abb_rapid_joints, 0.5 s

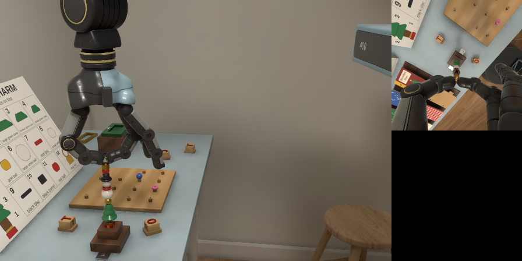R joints -37 52 -37 109 50 37 123, 680 102 976, 1 0 -100, -90 -44 0, 2, tips 0 -14 157, 30 94 176, 0 11 160, -30 94 176. Torso joints 679. Base. Camera 482 778 1261, 4 -95 -31, -100 -4 0
MoveAbsJ [-37.4,51.5,-36.5,108.7,50.2,36.9,122.7], vmax, fine, tool0;
g_MoveTo 2.0;
Set_thumb [0.0,-14.4,157.2];
Set_index [30.3,94.4,176.2];
Set_middle [0.0,10.9,160.1];
Set_ring [-30.3,94.0,176.2];
Set_torso [679.1];
Set_base [0.0,0.0,0.0];

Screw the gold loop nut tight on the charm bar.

MoveAbsJ [-37.6,51.2,-36.7,109.0,50.2,36.9,123.0], vmax, fine, tool0;
g_MoveTo 1.9;
Set_thumb [0.0,-15.5,157.3];
Set_middle [0.0,10.9,159.4];
Set_ring [-30.3,94.1,176.1];
